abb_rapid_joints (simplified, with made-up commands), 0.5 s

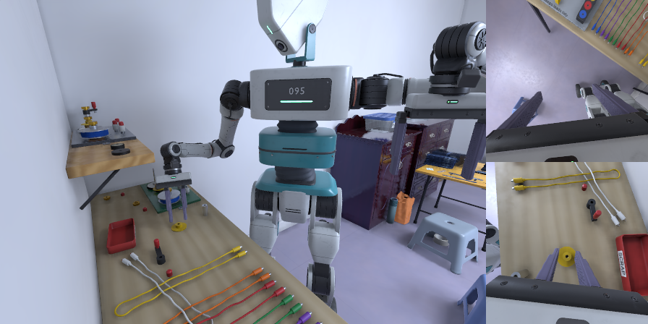R joints -34 18 41 124 54 -88 131, 264 -411 43, 35 21 -91, 52 -86 0, 41. L joints 99 72 -79 123 -76 105 -127, 349 311 318, 0 0 -100, 0 -100 0, 128. Torso joints 389. Base. Camera 935 51 515, -91 -27 -32, -28 96 -3
T_ROB_R: MoveAbsJ [-33.6,18.4,41.0,124.0,54.1,-88.5,130.5], v10, fine, tool0;
T_ROB_R: g_MoveTo 40.5;
T_ROB_L: MoveAbsJ [99.2,72.3,-78.8,123.4,-76.3,105.0,-126.8], v10, fine, tool0;
T_ROB_L: g_MoveTo 128.0;
Set_torso [388.7];
Set_base [0.0,0.0,0.0];

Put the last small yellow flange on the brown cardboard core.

T_ROB_R: MoveAbsJ [-33.0,17.5,39.2,121.3,52.4,-85.9,128.7], v40, fine, tool0;
